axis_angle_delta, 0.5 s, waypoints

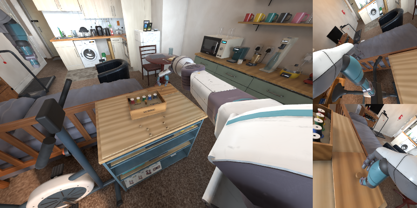R 783 -802 84, 0 0 -100, 89 46 0, 36, tips 21 30 153, 34 86 154, 9 87 154. L 832 -41 491, 0 0 -100, -100 0 0, 119, tips 22 14 152, 30 -130 154, 6 -130 154. Camera 180 -62 620, 52 -56 -64, -73 -68 0

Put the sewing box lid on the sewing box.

right position: -0.4 0.2 -0.5; rotation: 0.00 0.01 -1.00 34.2; gripper: 3.6; thumb: 0.0 0.0 0.0; index: 0.0 0.0 0.0; middle: 0.0 0.0 0.0
left position: 0.0 0.0 0.0
